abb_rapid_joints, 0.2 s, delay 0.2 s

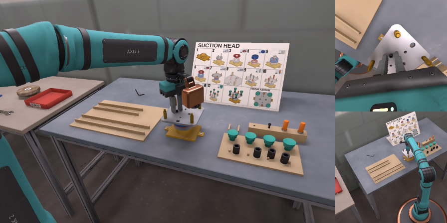R joints 7 -3 107 0 77 108, 614 -63 925, -1 0 -100, 91 -42 -1, 19. Camera 60 -453 1315, 68 53 -51, 58 -81 -8
MoveAbsJ [6.5,-3.2,106.9,0.0,76.6,108.4], vmax, fine, tool0;
g_MoveTo 18.6;

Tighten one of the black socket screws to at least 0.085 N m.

MoveAbsJ [6.6,-3.2,106.9,0.2,76.5,49.4], vmax, fine, tool0;
